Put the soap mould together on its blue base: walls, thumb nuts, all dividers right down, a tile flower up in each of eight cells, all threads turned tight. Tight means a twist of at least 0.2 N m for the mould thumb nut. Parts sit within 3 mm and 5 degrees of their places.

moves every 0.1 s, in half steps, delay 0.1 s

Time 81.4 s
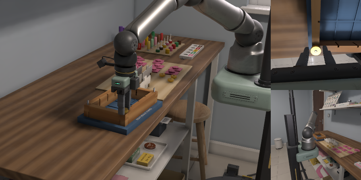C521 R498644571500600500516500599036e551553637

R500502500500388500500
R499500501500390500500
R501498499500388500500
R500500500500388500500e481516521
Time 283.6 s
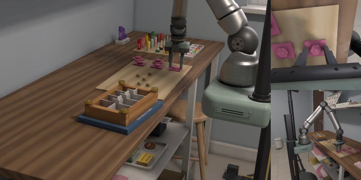C521 R555657738501600500594499466042e558527683

R500500500499500501460
R500500500499500501460
R500500500500500500472
hold
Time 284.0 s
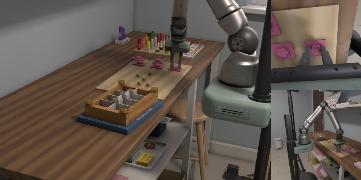C521 R555657738500600500594500466027e558526683

hold
hold
R500472500
R500442500
R499412496e526460446
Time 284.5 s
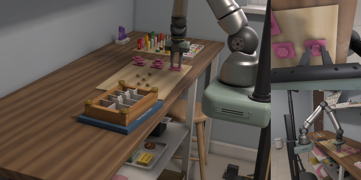C521 R555653738500600500594500466027e560523680

R493396490e534454434
R480404461e542452425
R465426431500502500500
R453454407
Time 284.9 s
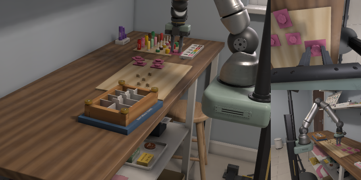C521 R552632732500600500594500465027e570513663

R449478397500502500500
R446492394500504500500
R445498392
R445500392499502499500
